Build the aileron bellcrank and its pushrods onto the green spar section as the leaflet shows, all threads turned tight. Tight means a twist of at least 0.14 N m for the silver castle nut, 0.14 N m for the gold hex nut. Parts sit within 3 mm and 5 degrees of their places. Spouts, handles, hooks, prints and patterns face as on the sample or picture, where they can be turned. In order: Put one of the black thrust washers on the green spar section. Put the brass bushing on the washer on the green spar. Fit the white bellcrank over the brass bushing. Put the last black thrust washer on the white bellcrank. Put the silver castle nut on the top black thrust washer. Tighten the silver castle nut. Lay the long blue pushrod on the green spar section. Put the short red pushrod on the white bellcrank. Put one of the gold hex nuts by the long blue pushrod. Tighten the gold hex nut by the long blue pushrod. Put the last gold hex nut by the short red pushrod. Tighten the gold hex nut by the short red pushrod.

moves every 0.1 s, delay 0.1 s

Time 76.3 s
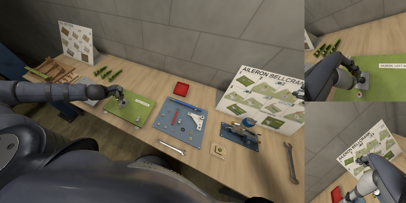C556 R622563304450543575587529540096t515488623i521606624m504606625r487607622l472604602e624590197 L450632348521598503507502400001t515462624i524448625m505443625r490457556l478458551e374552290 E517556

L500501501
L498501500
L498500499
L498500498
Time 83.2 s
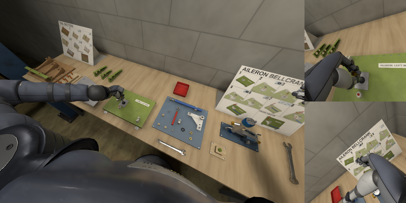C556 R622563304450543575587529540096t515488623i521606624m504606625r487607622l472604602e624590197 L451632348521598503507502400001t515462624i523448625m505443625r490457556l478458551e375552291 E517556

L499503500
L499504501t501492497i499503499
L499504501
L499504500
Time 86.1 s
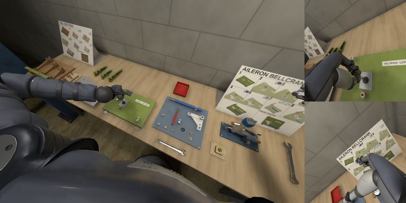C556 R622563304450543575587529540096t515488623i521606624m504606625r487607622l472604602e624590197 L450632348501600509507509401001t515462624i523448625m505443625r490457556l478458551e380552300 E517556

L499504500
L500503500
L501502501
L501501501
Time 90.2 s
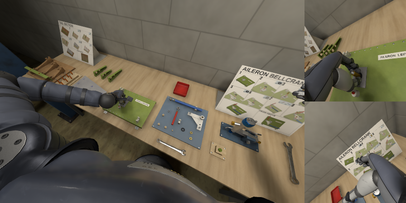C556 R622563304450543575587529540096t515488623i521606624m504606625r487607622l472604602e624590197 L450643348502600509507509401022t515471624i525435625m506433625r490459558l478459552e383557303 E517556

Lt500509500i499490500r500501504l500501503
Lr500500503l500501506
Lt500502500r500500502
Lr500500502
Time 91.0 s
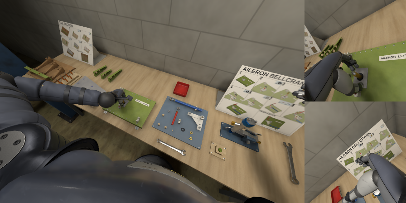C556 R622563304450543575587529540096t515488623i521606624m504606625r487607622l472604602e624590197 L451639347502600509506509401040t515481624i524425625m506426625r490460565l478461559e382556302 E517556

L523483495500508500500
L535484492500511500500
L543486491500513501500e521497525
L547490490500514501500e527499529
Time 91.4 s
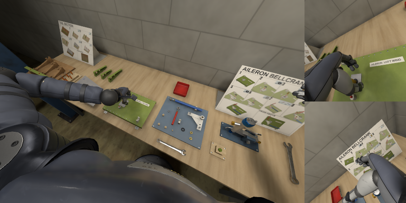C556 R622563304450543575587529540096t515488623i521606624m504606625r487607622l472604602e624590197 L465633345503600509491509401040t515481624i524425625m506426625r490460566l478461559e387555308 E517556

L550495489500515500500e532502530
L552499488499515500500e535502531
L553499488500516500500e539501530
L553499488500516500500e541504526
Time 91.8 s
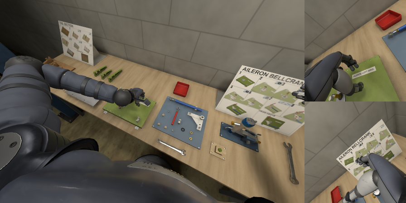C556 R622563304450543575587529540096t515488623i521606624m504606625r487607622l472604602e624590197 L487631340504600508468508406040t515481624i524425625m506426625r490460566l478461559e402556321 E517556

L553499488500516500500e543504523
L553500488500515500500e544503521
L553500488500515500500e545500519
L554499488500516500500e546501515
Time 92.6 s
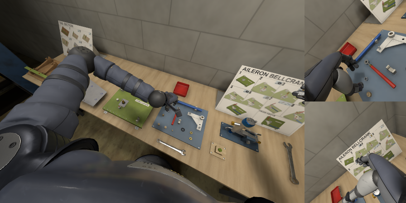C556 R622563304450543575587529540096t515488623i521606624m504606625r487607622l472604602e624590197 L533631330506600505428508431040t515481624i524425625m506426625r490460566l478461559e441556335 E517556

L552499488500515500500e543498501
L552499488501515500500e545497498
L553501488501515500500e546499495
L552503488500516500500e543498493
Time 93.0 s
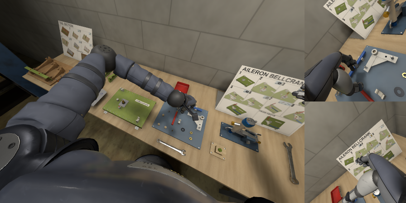C556 R622563304450543575587529540096t515488623i521606624m504606625r487607622l472604602e624590197 L556631324506600504414507449040t515481624i524425625m506426625r490460566l478461559e461555334 E517556

L549506489500515499500e542502490
L544510491500513499500e537504489
L534513492500511499500e531508489
L523511495501508500500e517515492
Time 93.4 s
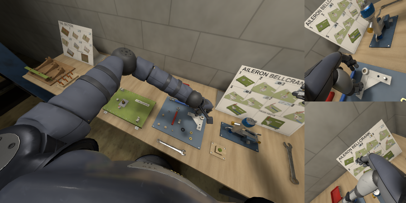C556 R622563304450543575587529540096t515488623i521606624m504606625r487607622l472604602e624590197 L575635320507600503406508467040t515481624i524425625m506426625r490460566l478461559e477556330 E517556

L512506498501504500500e505514496
L503503499500501499500
L500501500
hold
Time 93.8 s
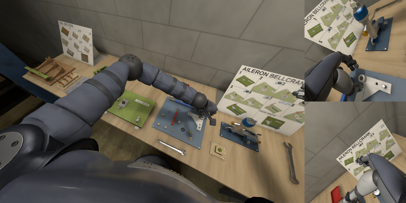C556 R622563304450543575587529540096t515488623i521606624m504606625r487607622l472604602e624590197 L579637319508600503405508471040t515481624i524425625m506426625r490460566l478461559e479560329 E517556

L500500501500500500500
hold
hold
L499505500500500501500
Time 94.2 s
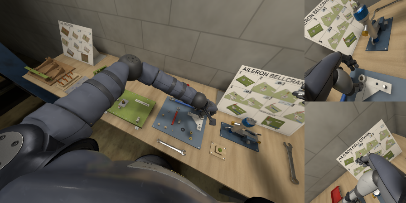C556 R622563304450543575587529540096t515488623i521606624m504606625r487607622l472604602e624590197 L579637320508600503405508471040t515481624i524425625m506426625r490460566l478461559e479560329 E517556

L499511501e499513498
L500514500500500501500e497521497
L500514501e496522497
L499513501e497520497
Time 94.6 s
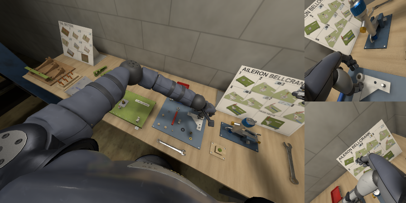C556 R622563304450543575587529540096t515488623i521606624m504606625r487607622l472604602e624590197 L579642320506600503405507471040t515481624i524425625m506426625r490460566l478461559e479567328 E517556

L499511500e497516497
L500507499e498508498
L500502500e500503499
Le500501500
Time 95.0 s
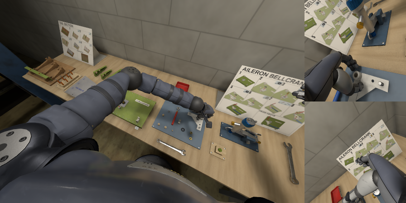C556 R622563304450543575587529540096t515488623i521606624m504606625r487607622l472604602e624590197 L579646320506600503405507471040t515481624i524425625m506426625r490460566l478461559e478572327 E517556

Lt500496500i500504500m500504500
Lt500495500m500505500
Lt500495500i500504500m500505500
Lt500496500i500504500m500505500
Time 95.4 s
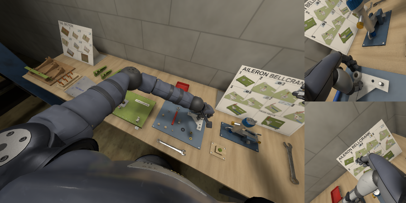C556 R622563304450543575587529540096t515488623i521606624m504606625r487607622l472604602e624590197 L579645320506600503405507471032t515477624i524429625m506430625r490460566l478461559e478571327 E517556

Lt500496500i500504500m500505500
Lt500496500i500504500m500505500
Lt500496500i500504500m500505500
Lt500496500i500504500m500505500
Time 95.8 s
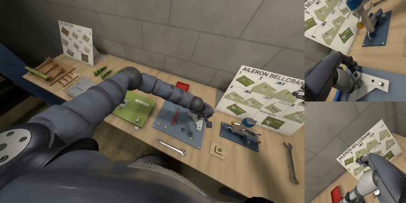C556 R622563304450543575587529540096t515488623i521606624m504606625r487607622l472604602e624590197 L579645320506600503405507471022t515473624i524434625m506436625r490460566l478461559e478572327 E517556

Lt500496500i500504500m500505500
Lt500501500i500504500m500501500
Li500504500
Li500505500m500500499
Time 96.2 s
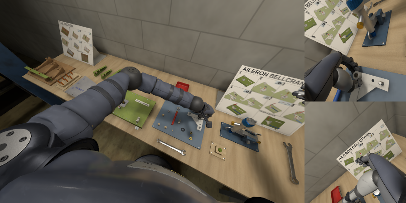C556 R622563304450543575587529540096t515488623i521606624m504606625r487607622l472604602e624590197 L579645320506600503405507471020t515473625i524439625m507438626r490460566l478461559e478571327 E517556

Lt500495499i499501500m500503499
Lt501487497i499504498m499506498r500500498l500499499
Lt501480494i498507497m499510496r500500497l501500497
Lt501479493i499509496m499510495l501499497
Lt501483495i499508497m500509496r500500497
Lr500500497l501499498
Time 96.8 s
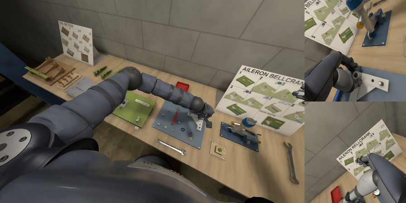C556 R622563304450543575587529540096t515488623i521606624m504606625r487607622l472604602e624590197 L579645320506600503405507471015t515470624i524440625m506439625r490460563l479461557e478572327 E517556

Ll500500498
Lr500500497l500500498
hold
L500500500500500501500i498507498r500499497l500499498
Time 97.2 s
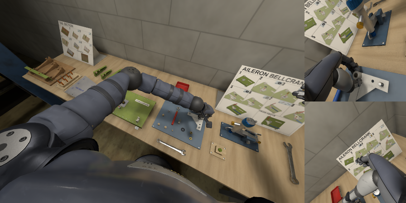C556 R622563304450543575587529540096t515488623i521606624m504606625r487607622l472604602e624590197 L579645320506600503405507471016t515470624i524440625m506439625r491460560l479460554e478572327 E517556

L501498500500500505500e504499498
L502496500499500507500e508501496
L501492499499501505500r499499498l500499498e504501498
L500488500e499502500
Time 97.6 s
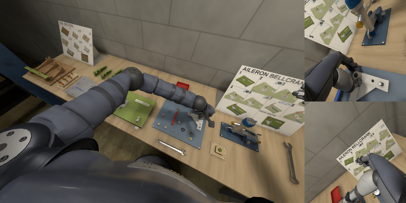C556 R622563304450543575587529540096t515488623i521606624m504606625r487607622l472604602e624590197 L579644320499600502404500471016t515470624i523440625m506439625r491459558l479459553e480572326 E517556

L499484500e496504501
L497482501r500498499e493504502
L489481502t501480494i499508498m499510496e486503505
L481480504e480499508
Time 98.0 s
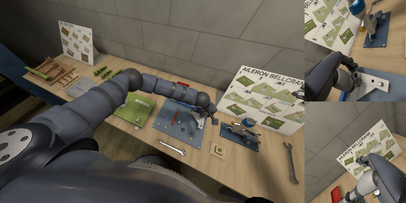C556 R622563304450543575587529540096t515488623i521606624m504606625r487607622l472604602e624590197 L578638320499600502404499472016t515470624i523440625m506439625r490458556l478458551e476573327 E517556

L469479507i499508497e470493512
L458479510500499501500i499509497e459486515
L451484511e453488513
L448490512e450492509
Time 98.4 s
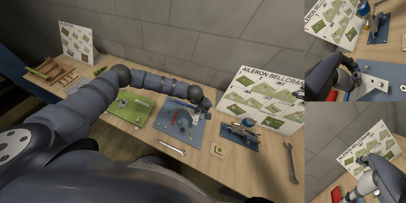C556 R622563304450543575587529540096t515488623i521606624m504606625r487607622l472604602e624590197 L563629323498600503404499471015t515470624i524440625m506439625r490457556l478458551e460569332 E517556

L447495512e446491506
L446497512
L446498512
L446498512
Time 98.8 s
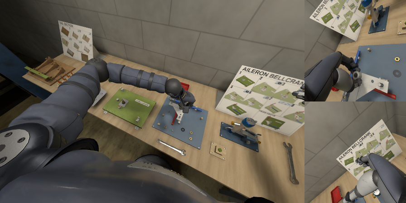C556 R622563304450543575587529540096t515488623i521606624m504606625r487607622l472604602e624590197 L540627328498600503404499471015t515470624i524440625m506439625r490457556l478458551e436566333 E517556

L446498512
L446498512e447487486
L447498512e448487482
L447498512e450488478
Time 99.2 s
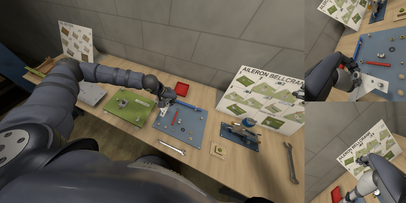C556 R622563304450543575587529540096t515488623i521606624m504606625r487607622l472604602e624590197 L517626334498600502404499471015t515470624i524440625m506439625r490457556l478458551e413562327 E517556

L446498512e453486475
L446498512
L446498512
L447498512
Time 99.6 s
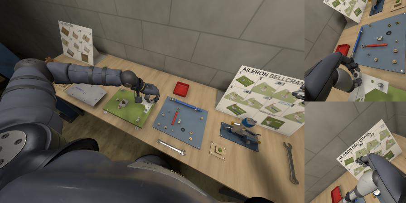C556 R622563304450543575587529540096t515488623i521606624m504606625r487607622l472604602e624590197 L494626339498600502404499471015t515470624i524440625m506439625r490457556l478458551e393557314 E517556

L451498511
L455498511
L460499510
L463500509
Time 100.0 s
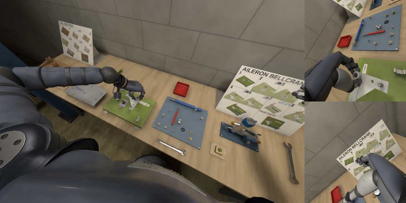C556 R622563304450543575587529540096t515488623i521606624m504606625r487607622l472604602e624590197 L473625343499600502404499470015t515470624i524440625m506439625r490457556l478458551e381555301 E517556

L465500508t500481493i498508497m500511495
L466501508500499500500
L468504507
L472506506
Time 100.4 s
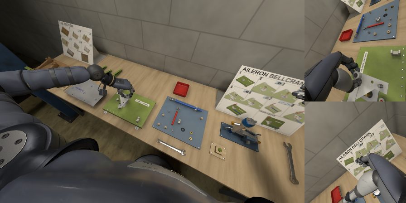C556 R622563304450543575587529540096t515488623i521606624m504606625r487607622l472604602e624590197 L458625347499600502405500470015t514470624i524440625m506439625r490457556l478458551e376554292 E517556

L480508504
L488507503500500501500
L494505502
Lt503481494i499506498
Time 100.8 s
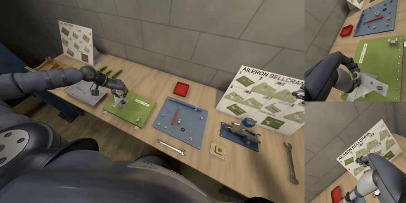C556 R622563304450543575587529540096t515488623i521606624m504606625r487607622l472604602e624590197 L450628348498600502405499470015t514470624i523441625m506439625r490457556l478458551e374554290 E517556

hold
L501499499
hold
L500499499501499500500
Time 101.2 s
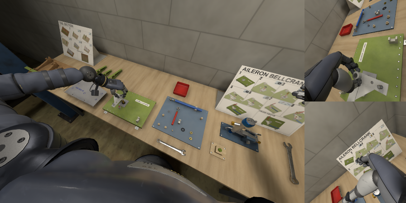C556 R622563304450543575587529540096t515488623i521606624m504606625r487607622l472604602e624590197 L450629348498600502405499470015t515470624i524440625m506439625r490457556l478458551e374554290 E517556

L500500499501497499500
L499501498501495498500
L499500498502494498500
L499500498502495499500
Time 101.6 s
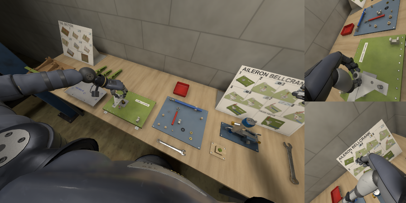C556 R622563304450543575587529540096t515488623i521606624m504606625r487607622l472604602e624590197 L450629348500600504406501465015t515470624i524441625m506439625r490457556l478458551e373553288 E517556

L499501498502497499500
L498506498502498496500
L497511498502499493500
L497510500
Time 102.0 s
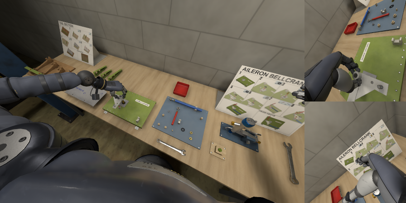C556 R622563304450543575587529540096t515488623i521606624m504606625r487607622l472604602e624590197 L450631347504600507408506461015t515470624i524441625m506439625r490457556l478458551e372553286 E517556

L499506500
L502503500500500502500
L504501501499500504500
L505501502497500507500
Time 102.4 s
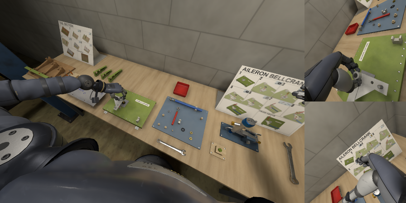C556 R622563304450543575587529540096t515488623i521606624m504606625r487607622l472604602e624590197 L450633347505600507408508461015t515470624i524441625m506439625r490457556l478458551e373554287 E517556

L505502502497500509500
L502502501498500506500
L500502500
hold
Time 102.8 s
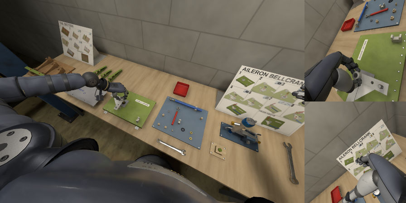C556 R622563304450543575587529540096t515488623i521606624m504606625r487607622l472604602e624590197 L450634348496600504408498460015t515470624i524441625m506440625r490457556l478458551e374554290 E517556

hold
L499499500
L500495500
L500491500
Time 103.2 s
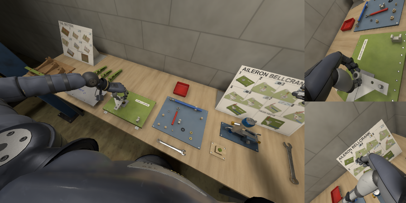C556 R622563304450543575587529540096t515488623i521606624m504606625r487607622l472604602e624590197 L450633348496600504408498460015t515470624i524441625m506439625r490457556l478458551e374554290 E517556

L500489500
L500490500
L500492500
L500495500
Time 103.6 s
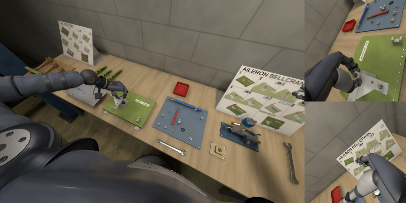C556 R622563304450543575587529540096t515488623i521606624m504606625r487607622l472604602e624590197 L450629348496600504408498460015t515470624i524441625m506439625r490457556l478458551e374553289 E517556

hold
L500499500500500501500
hold
hold
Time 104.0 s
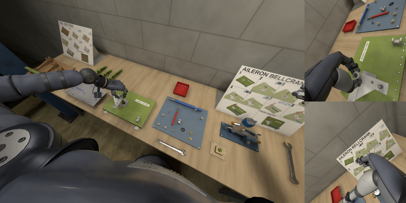C556 R622563304450543575587529540096t515488623i521606624m504606625r487607622l472604602e624590197 L450628348495600504408497460015t515470624i524441625m506439625r490457556l478458551e374553289 E517556

L499500500500501499500
L498501501500503497500
L497501501500503497500
L498502500500502497500
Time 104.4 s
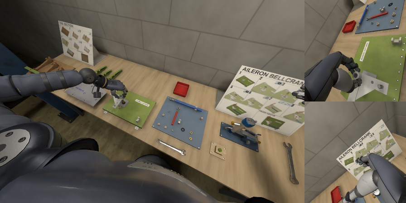C556 R622563304450543575587529540096t515488623i521606624m504606625r487607622l472604602e624590197 L450629348498600504407500463015t515470624i524441625m506439625r490457556l478458551e373553288 E517556

L497507499500502495500
L496511498501501494500
L497510499502500495500
L499507500t500480494m500512495
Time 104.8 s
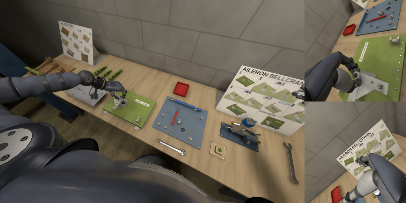C556 R622563304450543575587529540096t515488623i521606624m504606625r487607622l472604602e624590197 L449632348505600505407507465015t515470624i524441625m506439625r490457556l478458551e373554287 E517556

L502503500499500502500
L505501501498500505500
L506501501498500507500
L505501501497500509500e506498514
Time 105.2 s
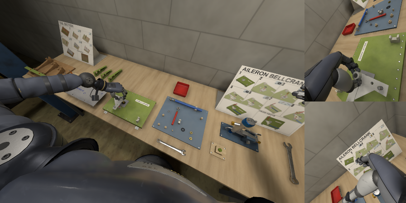C556 R622563304450543575587529540096t515488623i521606624m504606625r487607622l472604602e624590197 L450633348502600504406503465015t514470624i524441625m507439625r490457556l478458551e374555290 E517556

L502501501498500506500
Lt502480493i499505498m499512494
L499500499500500501500
hold
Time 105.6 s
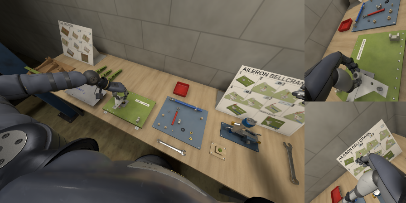C556 R622563304450543575587529540096t515488623i521606624m504606625r487607622l472604602e624590197 L450634348495600502407496465015t514470624i524441625m507439625r490457556l478458551e375554292 E517556

hold
L500500500
hold
L500502500500498500500
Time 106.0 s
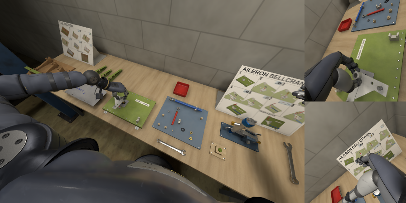C556 R622563304450543575587529540096t515488623i521606624m504606625r487607622l472604602e624590197 L450634348494600502407495465015t514470624i524440625m507439625r490457556l478458551e375554292 E517556

L500504500501496500500
L501506499501496500500
L500506499501497500500
L500507500
